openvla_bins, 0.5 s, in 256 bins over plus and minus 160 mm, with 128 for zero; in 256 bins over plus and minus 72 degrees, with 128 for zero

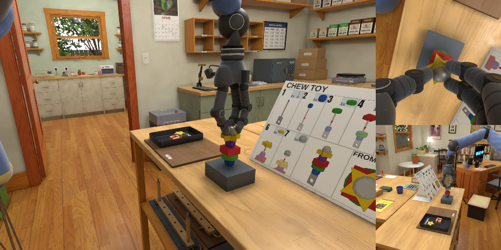R 117 3 659, 2 96 28, 72 -21 67, 17, tips 0 -20 176, 15 19 178, -15 20 177. Base. Camera 354, -2 -96 -28

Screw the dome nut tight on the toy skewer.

127 127 129 129 163 138 36 128 118 131 128 136 130 128 135 130 128 128 128
